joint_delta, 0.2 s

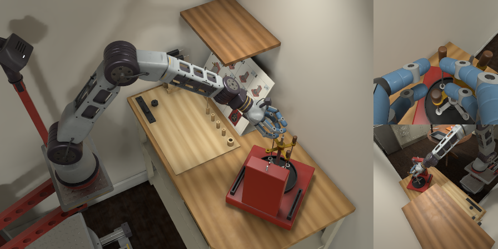R joints 18 33 92 99 -21 8, 1001 -328 296, 59 -56 -58, -70 -71 -2, 10, tips 18 -14 146, 18 13 147, -18 19 147, -18 -19 147. Torso joints 391. Base. Camera 336 -1010 1421, 26 59 -77, 89 -45 -5

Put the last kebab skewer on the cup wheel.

R497484501541501459521t500490500i500511500m500505500r500495500 B500500500
